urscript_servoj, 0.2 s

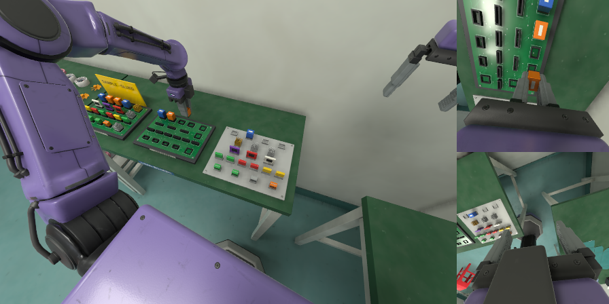R joints 131 23 67 58 -6 -134 81, 570 -187 320, 0 0 -100, 0 -100 0, 94. L joints 153 30 -6 94 -10 -67 -69, 503 426 88, 0 -1 -100, 99 12 0, 21. Torso joints 642. Camera 114 34 541, 51 26 -82, 46 -89 0
servoj([2.2814, 0.4019, 1.1699, 1.0109, -0.1122, -2.3315, 1.4203]) # right
rq_move(0) # right
servoj([2.6621, 0.5234, -0.1007, 1.6340, -0.1703, -1.1612, -1.1999]) # left
rq_move(198) # left
set_torso([0.642])

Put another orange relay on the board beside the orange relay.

servoj([2.2806, 0.4022, 1.1698, 1.0098, -0.1128, -2.3318, 1.4190]) # right
servoj([2.6362, 0.5834, -0.1436, 1.6009, -0.2136, -1.1339, -1.2624]) # left
rq_move(255) # left
